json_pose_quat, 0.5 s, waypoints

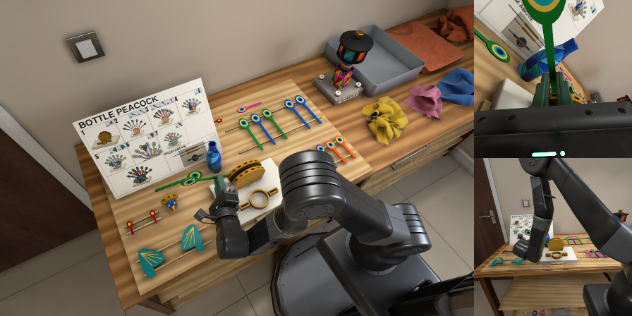R 461 349 124, 94 -29 -17, 0 -50 87, 9. Base. Camera 62 513 944, 46 -27 -85, -48 -88 2
{"arm": {"position": [0.461, 0.349, 0.124], "rotation": [0.409, 0.708, 0.289, 0.498], "gripper": 0.009}, "base": [0.000, 0.000, 0.000]}

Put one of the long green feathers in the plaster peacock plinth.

{"arm": {"position": [0.462, 0.348, 0.124], "rotation": [0.409, 0.709, 0.288, 0.497], "gripper": 0.000}}
